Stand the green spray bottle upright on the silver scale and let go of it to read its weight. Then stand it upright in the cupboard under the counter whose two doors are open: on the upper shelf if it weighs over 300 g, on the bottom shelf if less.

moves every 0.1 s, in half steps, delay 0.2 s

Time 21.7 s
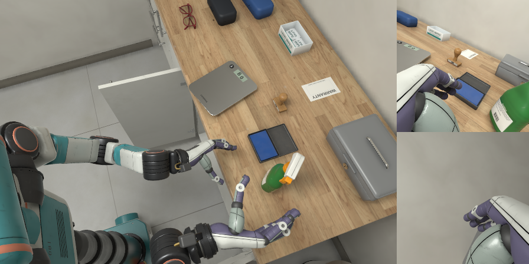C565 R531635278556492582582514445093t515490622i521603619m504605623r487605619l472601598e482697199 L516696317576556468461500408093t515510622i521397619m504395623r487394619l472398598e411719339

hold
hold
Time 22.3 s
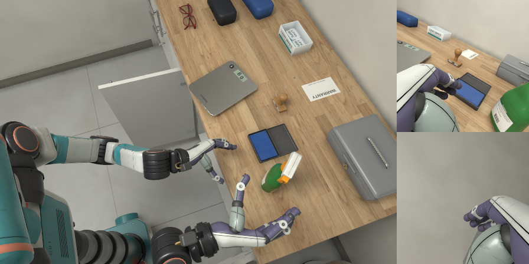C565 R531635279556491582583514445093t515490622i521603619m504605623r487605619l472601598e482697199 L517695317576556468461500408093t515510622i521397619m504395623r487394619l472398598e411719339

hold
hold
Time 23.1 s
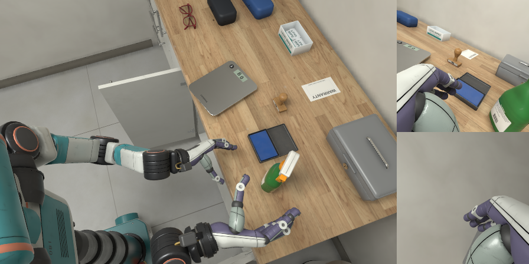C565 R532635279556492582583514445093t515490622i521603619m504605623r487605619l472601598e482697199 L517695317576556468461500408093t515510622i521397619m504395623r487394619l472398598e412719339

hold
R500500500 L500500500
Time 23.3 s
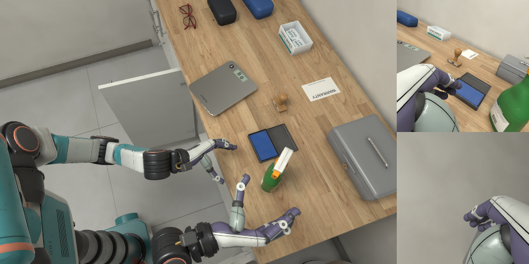C565 R531635279556491583583514446093t515490622i521603619m504605623r487605619l472601598e482697199 L516695317576556468461500408093t515510622i521397619m504395623r487394619l472398598e411719339

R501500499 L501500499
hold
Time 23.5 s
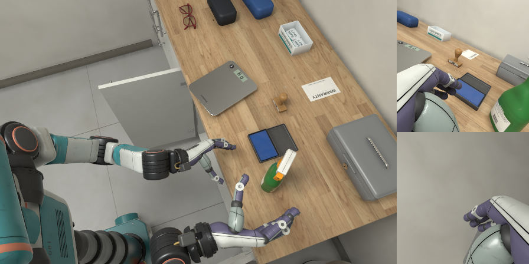C565 R531635279556492582583514445093t515490622i521603619m504605623r487605619l472601598e482697199 L516695317576556468461500408093t515510622i521397619m504395623r487394619l472398598e411719339

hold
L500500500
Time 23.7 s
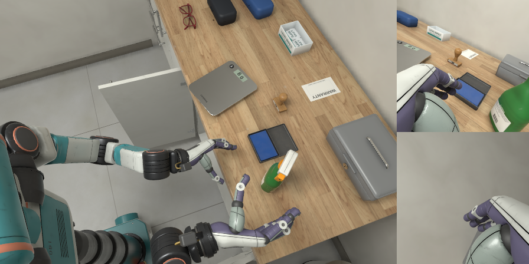C565 R531635279556491582582514445093t515490622i521603619m504605623r487605619l472601598e482697199 L516695317576556468461500408093t515510622i521397619m504395623r487394619l472398598e411719339

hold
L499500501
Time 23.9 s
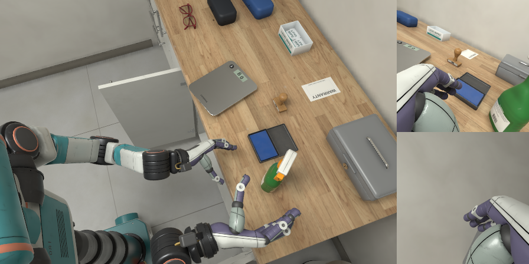C565 R532635279556492582582514445093t515490622i521603619m504605623r487605619l472601598e482697199 L517696317576556468461500408093t515510622i521397619m504395623r487394619l472398598e412719339

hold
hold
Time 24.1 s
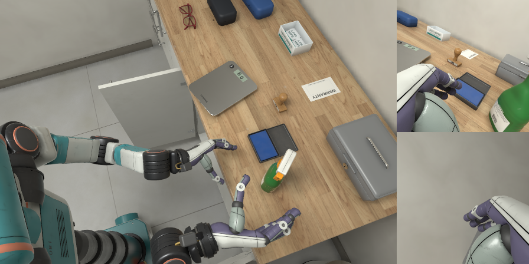C565 R531635279556492582582514445093t515490622i521603619m504605623r487605619l472601598e482697199 L517696317576556468461500408093t515510622i521397619m504395623r487394619l472398598e411719339

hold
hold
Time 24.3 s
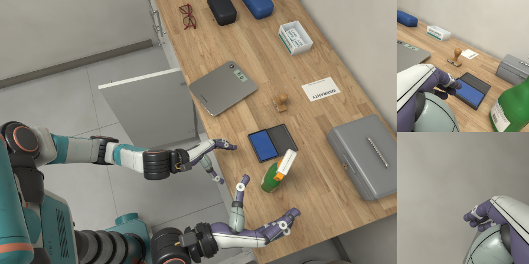C565 R531635279556492582582514445093t515490622i521603619m504605623r487605619l472601598e482697199 L517696317576556468461500408093t515510622i521397619m504395623r487394619l472398598e411719339

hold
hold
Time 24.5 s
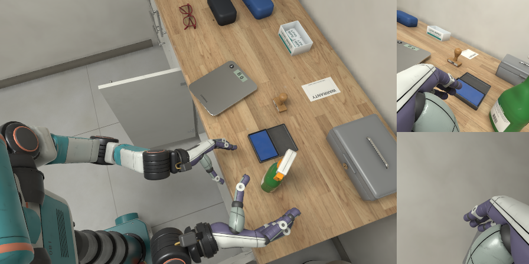C565 R531635279556492582582514445093t515490622i521603619m504605623r487605619l472601598e482697199 L517696317576556468461500408093t515510622i521397619m504395623r487394619l472398598e411719339

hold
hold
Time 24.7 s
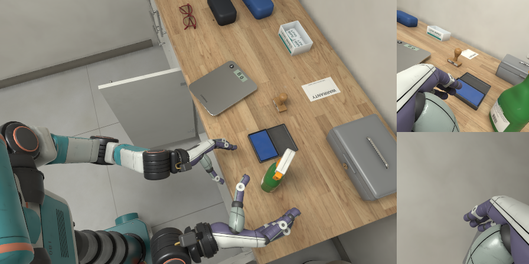C565 R531635279556492582582514445093t515490622i521603619m504605623r487605619l472601598e482697199 L517696317576556468461500408093t515510622i521397619m504395623r487394619l472398598e411719339

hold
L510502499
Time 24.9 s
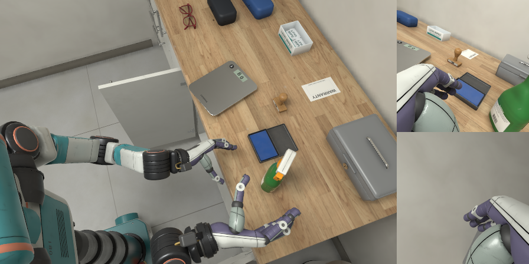C565 R531635279556492582583514445093t515490622i521603619m504605623r487605619l472601598e482697199 L517696317576556468461500408093t515510622i521397619m504395623r487394619l472398598e411719339

L523508497
R499498499 L542516495500502497500
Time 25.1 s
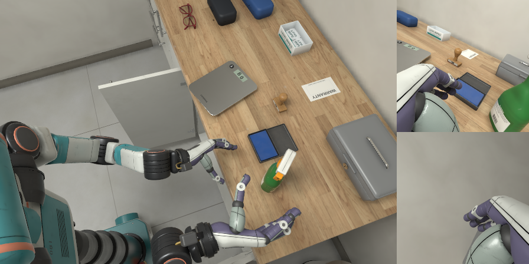C565 R532635279556492582582514445093t515490622i521603619m504605623r487605619l472601598e482697199 L518696317576556468461500408093t515510622i521397619m504395623r487394619l472398598e412719339

L562524492
R503500503 L574530492499502499500e540490489
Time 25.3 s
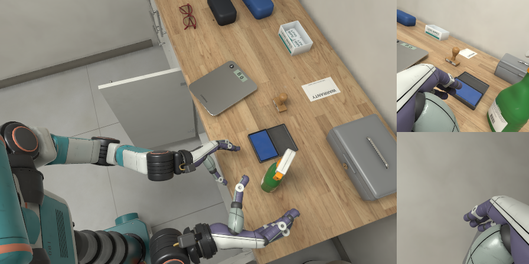C565 R531635278556492582582514445093t515490622i521603619m504605623r487605619l472601598e482697199 L524699316576555467460500408093t515510622i521397619m504395623r487394619l472398598e414719337

L578530491499504499500e545480506
L574528489e547474513
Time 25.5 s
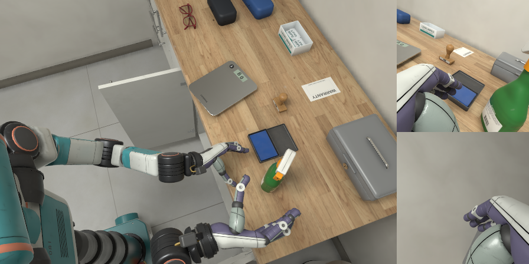C565 R532635279556492582583514445093t515490622i521603619m504605623r487605619l472601598e482697199 L530701315576555466460500409093t515510622i521397619m504395623r487394619l472398598e418718336

L567524488499502499500e547472513
L555518488e542474512
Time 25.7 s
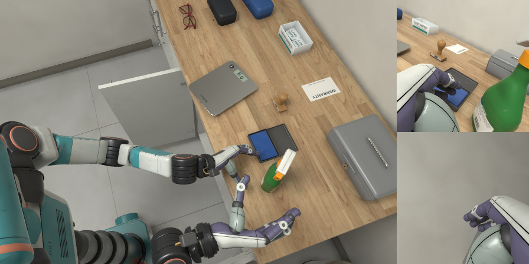C565 R532635279556492582583514445093t515490622i521603619m504605623r487605619l472601598e482697199 L539704314576555465458500409093t515510622i521397619m504395623r487394619l472398598e424715337

L544512485e535478502
L535508485e531480500
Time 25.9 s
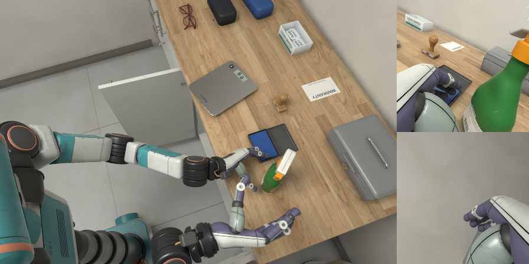C565 R532635279556492582583514445093t515490622i521603619m504605623r487605619l472601598e482697199 L547707313576554465458500409093t515510622i521397619m504395623r487394619l472398598e429712339

L528506486e528478506
L520504492e518484504
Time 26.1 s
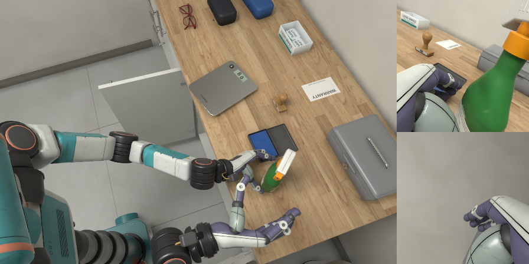C565 R531635279556491582583514445093t515490622i521603619m504605623r487605619l472601598e482697199 L550708311576554464458500409093t515510622i521397619m504395623r487394619l472398598e432710338

L511502494e510494499
hold
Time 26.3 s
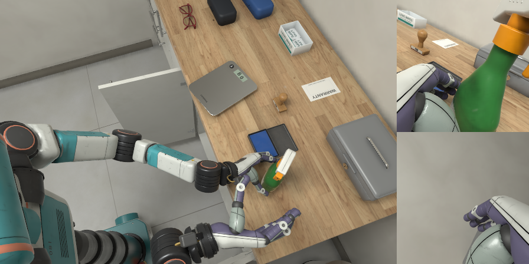C565 R532635279556492582583514445093t515490622i521603619m504605623r487605619l472601598e482697199 L552708310576554465458500409093t515510622i521397619m504395623r487394619l472398598e435708339

hold
Lt500498500i500501501m500502500r500502500l500501501
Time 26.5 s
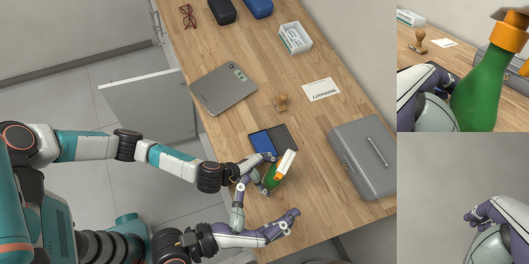C565 R532635278556492582582514445093t515490622i521603619m504605623r487605619l472601598e482697199 L553709310576554465458500409093t515510622i521397619m504395623r487394619l472398598e435708339

Lt500495500i500504501m500505500r500505500l500503502
Lr500505500
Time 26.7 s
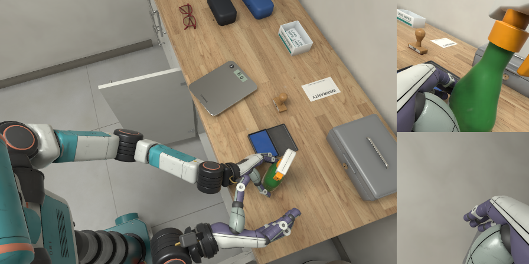C565 R532635279556492582582514445093t515490622i521603619m504605623r487605619l472601598e482697199 L553709310576554464458500409093t515509622i521397619m504395623r487395619l472399599e435708339

R497498500 L497498500t500496500i500503501m500505500r500505500l500503502
L500498500t500495500m500505500r500505500l500504502
